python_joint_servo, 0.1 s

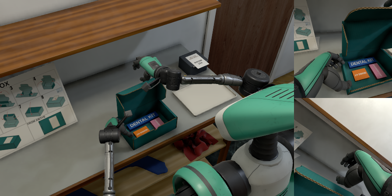R joints 94 15 -76 91 17 -74 74, 653 68 281, 58 8 -81, 81 5 59, 37, tips 15 20 125, 21 73 126, 4 73 125, -12 74 121, -27 76 109. L joints 29 47 -16 110 58 -63 47, 554 194 89, 4 -58 -81, -99 -12 4, 57, tips 18 -11 124, 22 -83 125, 4 -83 125, -13 -84 122, -27 -85 109. Torso joints 211. Base. Camera -223 529 1110, 62 -35 -70, -50 -87 -1
right.servo_j([1.641, 0.263, -1.326, 1.589, 0.293, -1.298, 1.283])
right.gripper.move(0.037)
right.move_thumb(0.015, 0.020, 0.125)
right.move_index(0.021, 0.073, 0.126)
right.move_middle(0.004, 0.073, 0.125)
right.move_ring(-0.012, 0.074, 0.121)
right.move_little(-0.027, 0.076, 0.109)
left.servo_j([0.512, 0.825, -0.281, 1.923, 1.011, -1.093, 0.820])
left.gripper.move(0.057)
left.move_thumb(0.018, -0.011, 0.124)
left.move_index(0.022, -0.083, 0.125)
left.move_middle(0.004, -0.083, 0.125)
left.move_ring(-0.013, -0.084, 0.122)
left.move_little(-0.027, -0.085, 0.109)
torso.move(0.211)
base.move(0.000, 0.000, 0.000)

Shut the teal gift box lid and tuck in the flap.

right.servo_j([1.640, 0.258, -1.327, 1.578, 0.293, -1.292, 1.282])
right.gripper.move(0.038)
right.move_index(0.020, 0.072, 0.126)
right.move_ring(-0.012, 0.074, 0.122)
left.servo_j([0.491, 0.819, -0.293, 1.918, 0.986, -1.070, 0.812])
left.gripper.move(0.041)
left.move_thumb(0.015, -0.017, 0.124)
left.move_index(0.021, -0.080, 0.126)
left.move_middle(0.004, -0.081, 0.125)
left.move_ring(-0.013, -0.083, 0.122)
left.move_little(-0.028, -0.085, 0.109)
